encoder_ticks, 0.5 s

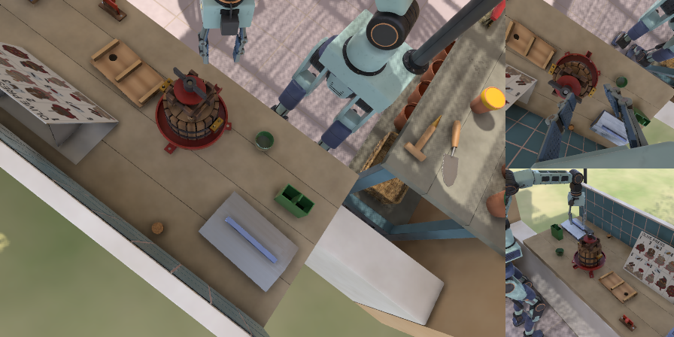R joints 81 31 72 91 150 -80 122, 441 -243 380, 1 0 -100, -79 62 -1, 62. Torso joints 393. Base. Camera 793 37 1019, -29 -6 -96, -66 73 16
2970,2405,2868,3078,3754,1139,3434,62,393,0,0,2048

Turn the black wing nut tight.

done
